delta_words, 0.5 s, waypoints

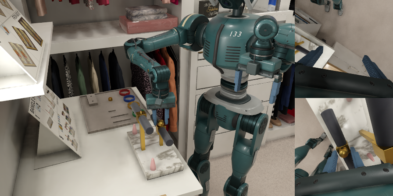R 33 563 884, -1 100 0, -99 -1 -11, 36. L 330 372 735, 0 100 0, 64 0 -76, 110. Base. Camera 710, -2 46 89, 100 4 0

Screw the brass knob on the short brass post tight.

R right 1 ccw 3 close 36 L right 0 B500500500
